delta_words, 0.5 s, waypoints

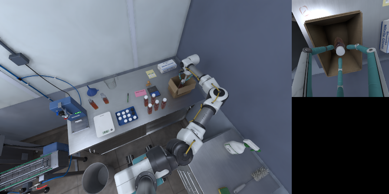R 377 914 733, 3 99 10, 30 -10 95, 52, tips 0 -33 199, 28 15 199, -28 16 199. Base. Camera 1999, 0 86 51, 100 1 0

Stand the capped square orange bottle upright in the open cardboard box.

R left 4 up 83 near 12 close 1t500500500i500500500m500500500 B500500500
